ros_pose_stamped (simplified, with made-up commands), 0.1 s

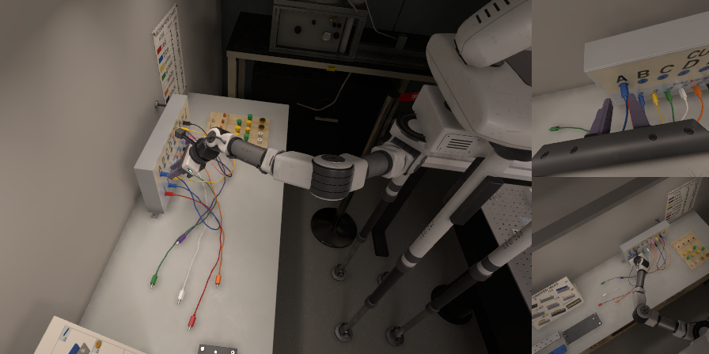R 947 45 995, 71 2 -71, 2 -100 -1, 29. Base. Camera 645 717 1760, 0 -67 -74, -99 -9 9
pose: {position: {x: 0.9471, y: 0.0450, z: 0.9947}, orientation: {x: -0.924, y: -0.010, z: -0.383, w: 0.008}}
gripper: {position: 0.0285}
base: {forward: 0.0000, left: 0.0000, turn_left: 0.000}

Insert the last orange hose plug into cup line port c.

pose: {position: {x: 0.9164, y: 0.0737, z: 0.9967}, orientation: {x: -0.920, y: -0.082, z: -0.381, w: 0.038}}
